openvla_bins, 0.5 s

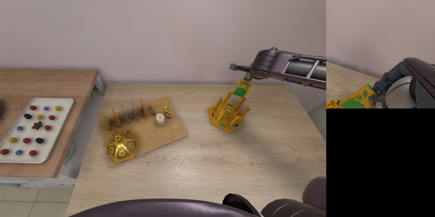R 347 -113 581, 12 51 85, 52 -77 38, 0, tips 13 33 104, 20 44 106, 5 44 105, -9 36 47, -18 35 43. Base. Head 0 56. Camera 626, 0 -56 -83

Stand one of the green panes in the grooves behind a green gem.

128 155 169 128 128 128 2 128 128 128 128 128 128 128 128 128 128 128 128 128 128 128 128 128 128 128 128
